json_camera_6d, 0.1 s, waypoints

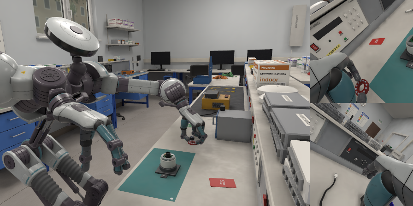R -127 148 554, 23 97 -2, 76 -20 -62, 119, tips 21 -14 152, 30 130 154, 6 130 154. L 176 182 1053, 5 98 19, -72 -10 69, 20, tips 24 -30 133, 26 -85 135, 9 -55 81. Base. Camera 458, -2 -97 -22
{"right": {"position": [-0.127, 0.148, 0.554], "rotation": [0.605, -0.126, 0.786, 0.761, -0.196, -0.618], "gripper": 0.119, "thumb": [0.021, -0.014, 0.152], "index": [0.030, 0.130, 0.154], "middle": [0.006, 0.130, 0.154]}, "left": {"position": [0.176, 0.182, 1.053], "rotation": [-0.695, 0.173, -0.698, -0.717, -0.100, 0.689], "gripper": 0.020, "thumb": [0.024, -0.030, 0.133], "index": [0.026, -0.085, 0.135], "middle": [0.009, -0.055, 0.081]}, "base": [0.000, 0.000, 0.000]}

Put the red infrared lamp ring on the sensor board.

{"right": {"position": [-0.127, 0.148, 0.554], "rotation": [0.606, -0.124, 0.786, 0.761, -0.197, -0.618], "gripper": 0.119, "thumb": [0.021, -0.014, 0.152], "index": [0.030, 0.130, 0.154], "middle": [0.006, 0.130, 0.155]}, "left": {"position": [0.151, 0.155, 1.014], "rotation": [-0.737, 0.185, -0.650, -0.661, 0.003, 0.751], "gripper": 0.016, "thumb": [0.024, -0.030, 0.133], "index": [0.026, -0.082, 0.134], "middle": [0.009, -0.055, 0.081]}, "base": [0.001, 0.000, 0.001]}
